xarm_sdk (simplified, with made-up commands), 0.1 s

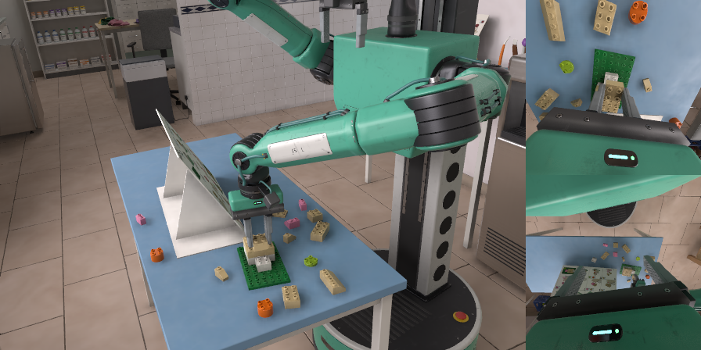R 259 -4 467, 0 0 -100, 0 100 0, 110. L 594 93 89, 0 0 -100, 93 -37 0, 30. Base. Camera 1025 807 645, -48 -76 -43, -83 56 -6
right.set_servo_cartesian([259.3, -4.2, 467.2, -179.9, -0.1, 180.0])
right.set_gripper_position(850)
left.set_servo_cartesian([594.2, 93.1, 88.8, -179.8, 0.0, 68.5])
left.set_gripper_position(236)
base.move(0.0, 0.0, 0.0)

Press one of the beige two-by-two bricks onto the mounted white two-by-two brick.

right.set_servo_cartesian([259.7, -4.4, 467.1, -179.9, -0.1, 180.0])
left.set_servo_cartesian([588.0, 93.3, 78.0, -179.5, 0.1, 68.6])
left.set_gripper_position(0)
